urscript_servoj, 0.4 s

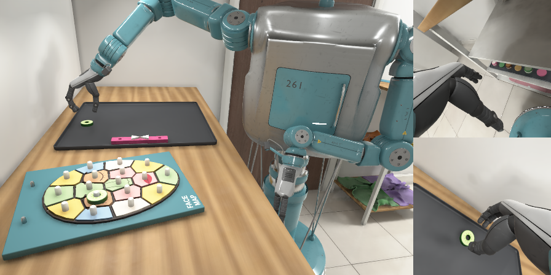R joints 58 118 -84 106 53 -41 89, 265 -701 865, 0 0 -100, 34 -94 1, 47, tips 16 16 124, 24 78 125, 6 78 126. L joints 16 10 -75 109 -20 -93 73, 267 -21 654, -14 0 -99, -99 0 14, 96, tips 15 12 123, 21 -106 124, 4 -106 125. Torso joints 239. Base. Camera 975 -53 1181, -87 -26 -42, -31 95 6
servoj([1.0089, 2.0667, -1.4724, 1.8481, 0.9299, -0.7141, 1.5503]) # right
rq_move(129) # right
set_thumb([0.016, 0.016, 0.124]) # right
set_index([0.024, 0.078, 0.125]) # right
set_middle([0.006, 0.078, 0.126]) # right
servoj([0.2788, 0.1713, -1.3056, 1.9068, -0.3529, -1.6263, 1.2722]) # left
rq_move(0) # left
set_thumb([0.015, 0.012, 0.123]) # left
set_index([0.021, -0.106, 0.124]) # left
set_middle([0.004, -0.106, 0.125]) # left
set_torso([0.239])
set_base([0.000, 0.000, 0.0000])

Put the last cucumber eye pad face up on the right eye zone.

servoj([1.0153, 2.0209, -1.5197, 1.8186, 0.8695, -0.6941, 1.6057]) # right
set_middle([0.006, 0.078, 0.125]) # right
set_base([0.000, 0.000, -0.0002])
